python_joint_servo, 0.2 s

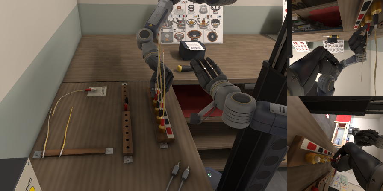R joints 69 78 -128 108 -39 45 10, 308 -89 63, 41 68 -62, -86 51 0, 0, tips 13 36 124, 16 57 125, 7 43 67, -10 40 60, -22 40 54. L joints -45 -40 11 127 97 -55 124, 199 -60 196, 34 -82 46, 48 57 66, 0, tips 15 -41 123, 22 -51 126, 4 -50 125, -12 -51 122, -27 -53 109. Torso joints 627. Base. Camera 466 542 493, -14 -82 -56, -99 15 3
right.servo_j([1.200, 1.366, -2.233, 1.885, -0.675, 0.782, 0.174])
right.gripper.move(0.000)
right.move_thumb(0.013, 0.036, 0.124)
right.move_index(0.016, 0.057, 0.125)
right.move_middle(0.007, 0.043, 0.067)
right.move_ring(-0.010, 0.040, 0.060)
right.move_little(-0.022, 0.040, 0.054)
left.servo_j([-0.784, -0.702, 0.193, 2.212, 1.694, -0.963, 2.157])
left.gripper.move(0.000)
left.move_thumb(0.015, -0.041, 0.123)
left.move_index(0.022, -0.051, 0.126)
left.move_middle(0.004, -0.050, 0.125)
left.move_ring(-0.012, -0.051, 0.122)
left.move_little(-0.027, -0.053, 0.109)
torso.move(0.627)
base.move(0.000, 0.000, 0.000)

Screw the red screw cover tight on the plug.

right.servo_j([1.380, 1.338, -2.399, 2.089, -0.748, 0.336, 0.289])
right.move_thumb(0.017, 0.045, 0.122)
right.move_index(0.017, 0.048, 0.122)
right.move_middle(0.007, 0.043, 0.065)
right.move_ring(-0.010, 0.041, 0.058)
right.move_little(-0.021, 0.041, 0.052)
left.servo_j([-0.783, -0.700, 0.193, 2.207, 1.697, -0.963, 2.153])
left.move_thumb(0.015, -0.044, 0.123)
left.move_index(0.021, -0.048, 0.125)
left.move_middle(0.005, -0.049, 0.124)
torso.move(0.628)
